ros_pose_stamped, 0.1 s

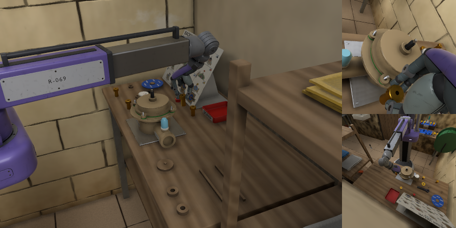R 721 54 167, 5 -8 -100, -51 85 -9, 19, tips 16 29 122, 24 64 123, 6 63 123, -8 28 64, -17 31 57. Base. Camera 89 -831 694, 48 73 -49, 83 -56 -4
pose: {position: {x: 0.7213, y: 0.0537, z: 0.1665}, orientation: {x: -0.268, y: 0.962, z: -0.044, w: 0.016}}
gripper: {position: 0.0192}
thumb: {thumb_x: 0.0157, thumb_y: 0.0293, thumb_z: 0.1219}
index: {index_x: 0.0238, index_y: 0.0638, index_z: 0.1230}
middle: {middle_x: 0.0062, middle_y: 0.0632, middle_z: 0.1227}
ring: {ring_x: -0.0077, ring_y: 0.0282, ring_z: 0.0643}
little: {little_x: -0.0170, little_y: 0.0309, little_z: 0.0568}
base: {forward: 0.0000, left: 0.0000, turn_left: 0.000}

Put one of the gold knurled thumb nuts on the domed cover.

pose: {position: {x: 0.6955, y: 0.0786, z: 0.1779}, orientation: {x: -0.418, y: 0.907, z: -0.042, w: 0.018}}
gripper: {position: 0.0048}
thumb: {thumb_x: 0.0171, thumb_y: 0.0454, thumb_z: 0.1160}
index: {index_x: 0.0221, index_y: 0.0539, index_z: 0.1207}
middle: {middle_x: 0.0059, middle_y: 0.0551, middle_z: 0.1194}
ring: {ring_x: -0.0078, ring_y: 0.0283, ring_z: 0.0627}
little: {little_x: -0.0165, little_y: 0.0309, little_z: 0.0575}
base: {forward: 0.0000, left: 0.0001, turn_left: 0.000}
